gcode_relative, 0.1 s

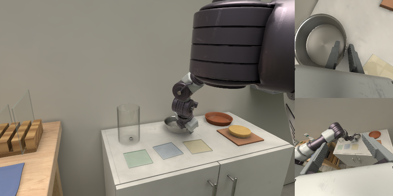R 401 -25 1313, 36 89 -27, 89 -42 -17, 104. L 650 381 816, 62 -1 -78, -42 -85 -32, 25. Camera -221 190 1270, 85 41 -31, 44 -90 1

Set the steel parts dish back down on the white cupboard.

T2 G91 G1 X-1.4 Y-0.2 Z2.4 A0.0 B0.0 C0.0 S25.6
